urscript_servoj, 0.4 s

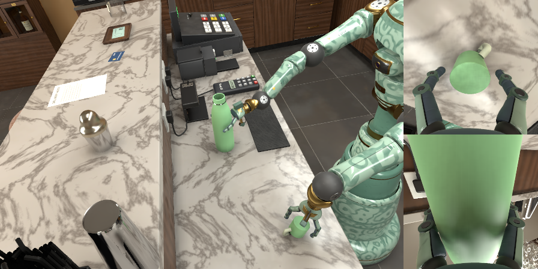R joints 80 -6 -114 26 -31 -20 49, 671 36 125, 95 30 -12, -30 95 0, 83, tips 0 -50 96, 0 49 97. L joints 88 47 -114 41 -67 53 -58, 517 414 31, 29 -1 -96, 65 -73 21, 67, tips 0 39 97, 0 -39 96. Torso joints 440. Camera 720 793 768, 2 -74 -67, -98 11 -15
servoj([1.3891, -0.0961, -1.9856, 0.4513, -0.5453, -0.3462, 0.8566]) # right
rq_move(0) # right
set_thumb([0.000, -0.050, 0.096]) # right
set_index([0.000, 0.049, 0.097]) # right
servoj([1.5321, 0.8273, -1.9870, 0.7121, -1.1639, 0.9216, -1.0180]) # left
rq_move(50) # left
set_thumb([0.000, 0.039, 0.097]) # left
set_index([0.000, -0.039, 0.096]) # left
set_torso([0.440])

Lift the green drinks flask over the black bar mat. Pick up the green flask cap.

set_thumb([0.000, -0.049, 0.096]) # right
servoj([1.5467, 0.8418, -1.9954, 0.7454, -1.1763, 0.9187, -0.9970]) # left
